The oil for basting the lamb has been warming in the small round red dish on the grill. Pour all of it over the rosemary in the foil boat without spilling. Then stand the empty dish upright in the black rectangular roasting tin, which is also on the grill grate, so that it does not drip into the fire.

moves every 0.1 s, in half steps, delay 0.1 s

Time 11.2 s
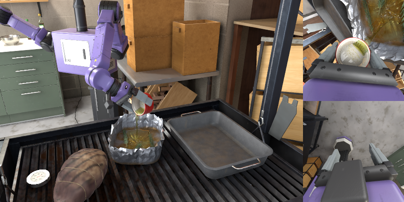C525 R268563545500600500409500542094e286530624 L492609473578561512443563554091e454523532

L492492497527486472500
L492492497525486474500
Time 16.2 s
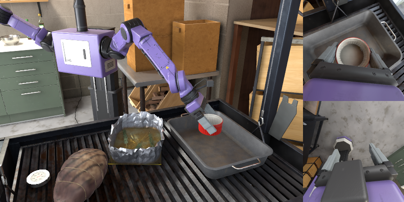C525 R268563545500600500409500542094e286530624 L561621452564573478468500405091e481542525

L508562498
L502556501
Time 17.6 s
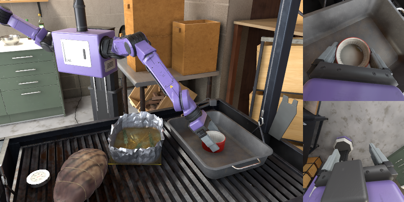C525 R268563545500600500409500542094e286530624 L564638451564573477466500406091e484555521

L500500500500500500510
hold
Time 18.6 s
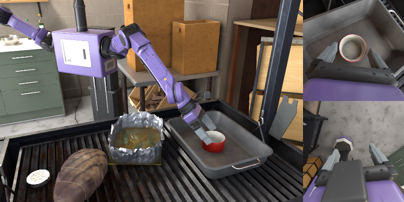C525 R268563545500600500409500542094e286530624 L557629454564573476466500406094e477544523

L446388521
L460406516
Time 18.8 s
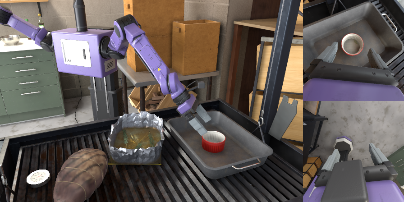C525 R268563545500600500409500542094e286530624 L551619456564573476466500406094e472535526

L474432509
L487464505
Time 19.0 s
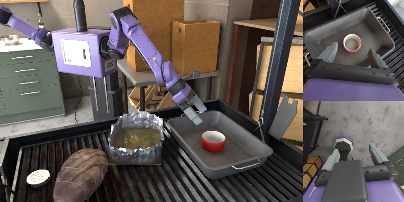C525 R268563545500600500409500542094e286530624 L547610457564573476466499406094e469529530

hold
hold
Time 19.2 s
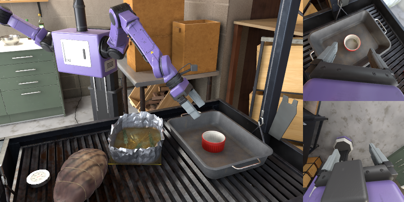C525 R268563545500600500409500542094e286530624 L545606458564573476466500406094e468526532

hold
hold
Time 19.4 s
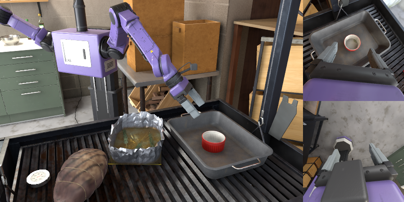C525 R268563545500600500409500542094e286530624 L545606458564573477466500406094e468526532

hold
hold
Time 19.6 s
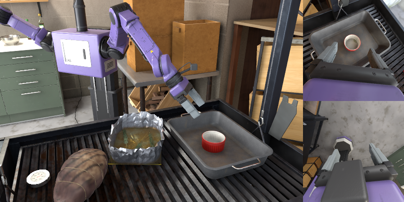C525 R268563545500600500409500542094e286530624 L545606458564573477466500406094e468526532

hold
hold
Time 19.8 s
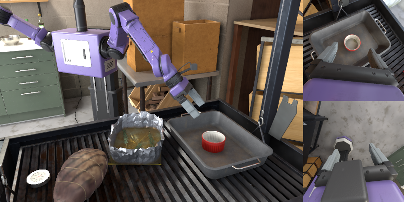C525 R268563545500600500409500542094e286530624 L545605458564573477466500406094e468526532

hold
hold
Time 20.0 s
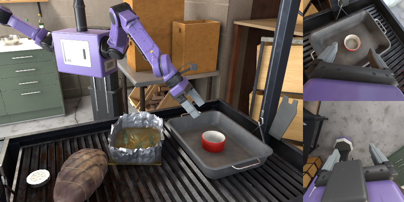C525 R268563545500600500409500542094e286530624 L545606458564573477466500406094e468526532

hold
hold
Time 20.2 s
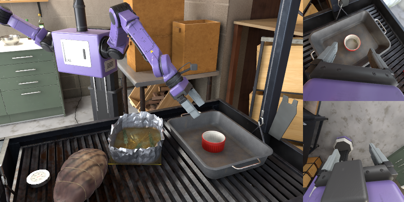C525 R268563545500600500409500542094e286530624 L545606458564573477466500406094e468526532

hold
hold
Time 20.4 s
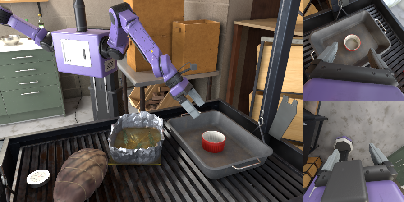C525 R268563545500600500409500542094e286530624 L545606458564573477466500406094e468526532

hold
hold
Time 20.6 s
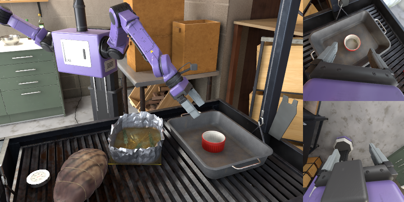C525 R268563545500600500409500542094e286530624 L545606458564573477466500406094e468526532

hold
hold
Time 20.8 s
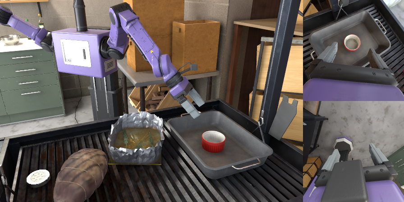C525 R268563545500600500409500542094e286530624 L545606458564573477466500406094e468526532

done
